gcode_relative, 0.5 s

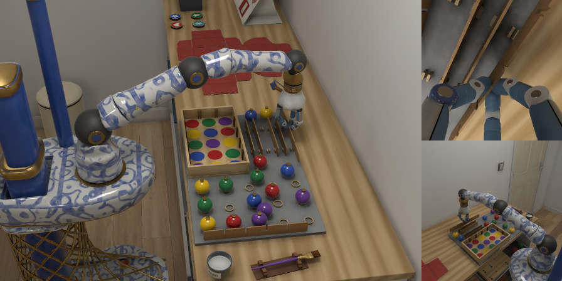R 695 111 75, 2 1 -100, 100 0 2, 1, tips 0 -9 147, 5 5 146, -7 5 145. Base. Camera 254 -1313 1191, 9 77 -63, 99 -12 0

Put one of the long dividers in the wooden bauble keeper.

G91 G1 X-76.6 Y-0.8 Z43.7 A0.4 B-0.6 C0.0 S0.0
